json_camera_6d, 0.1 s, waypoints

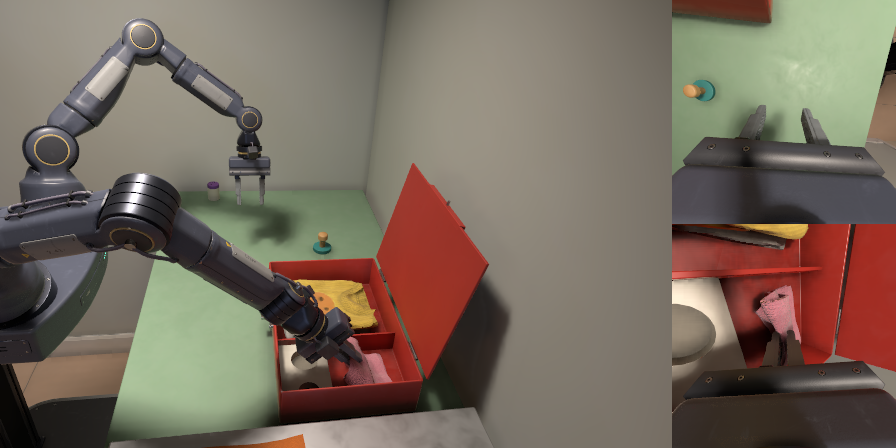R 36 279 996, 62 61 49, 77 -60 -21, 8. L -241 -67 1351, -2 97 26, -98 2 -18, 51. Base. Camera 815, 7 -86 -51
{"right": {"position": [0.036, 0.279, 0.996], "rotation": [-0.168, -0.510, 0.844, 0.769, -0.604, -0.212], "gripper": 0.008}, "left": {"position": [-0.241, -0.067, 1.351], "rotation": [0.182, 0.257, -0.949, -0.983, 0.023, -0.182], "gripper": 0.051}, "base": [0.000, 0.000, 0.000]}

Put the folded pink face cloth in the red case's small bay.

{"right": {"position": [0.033, 0.286, 1.000], "rotation": [-0.167, -0.510, 0.844, 0.791, -0.580, -0.195], "gripper": 0.005}, "left": {"position": [-0.241, -0.067, 1.351], "rotation": [0.182, 0.271, -0.945, -0.983, 0.022, -0.183], "gripper": 0.051}, "base": [0.000, 0.000, 0.000]}
